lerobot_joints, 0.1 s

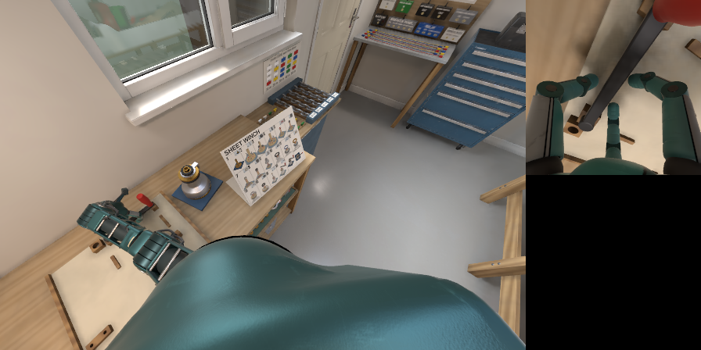R joints -46 44 48 -15 -49 -158, 521 423 45, 7 5 -100, -87 -49 -9, 47, tips 0 -32 152, 27 16 152, -28 16 152. Torso joints 685. Base. Camera 97 -24 768, 53 -19 -83, -33 -94 0
{"j1.pos": -46.1, "j2.pos": 43.6, "j3.pos": 48.0, "j4.pos": -15.3, "j5.pos": -48.9, "j6.pos": -157.8, "grip.pos": 32, "thumb_x.pos": 0.0, "thumb_y.pos": -31.7, "thumb_z.pos": 152.5, "index_x.pos": 27.4, "index_y.pos": 15.8, "index_z.pos": 152.1, "middle_x.pos": -27.5, "middle_y.pos": 15.9, "middle_z.pos": 152.2, "t1.pos": 684.9, "forward.pos": 0.0, "left.pos": 0.0, "turn_left.pos": 0.0}

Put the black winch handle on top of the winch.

{"j1.pos": -46.1, "j2.pos": 43.6, "j3.pos": 48.1, "j4.pos": -15.3, "j5.pos": -48.9, "j6.pos": -157.9, "grip.pos": 31, "thumb_x.pos": 0.0, "thumb_y.pos": -30.3, "thumb_z.pos": 152.5, "index_x.pos": 26.7, "index_y.pos": 15.3, "index_z.pos": 152.1, "middle_x.pos": -27.5, "middle_y.pos": 16.0, "middle_z.pos": 152.0, "t1.pos": 684.9, "forward.pos": 0.0, "left.pos": 0.0, "turn_left.pos": 0.0}
